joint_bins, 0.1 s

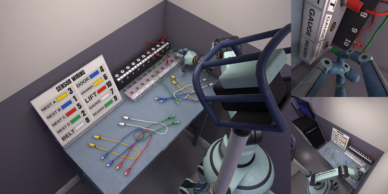R joints 40 52 97 134 54 -153, 606 -352 70, 94 -6 -33, 33 -9 94, 15, tips 0 28 101, 5 6 144, -8 7 144. Torso joints 287. Base. Camera -89 673 1240, 41 -43 -80, -72 -70 0

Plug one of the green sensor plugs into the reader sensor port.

128 129 128 129 129 127 25 128 128 128 128 128 128 128 128 128 128 128 128 128
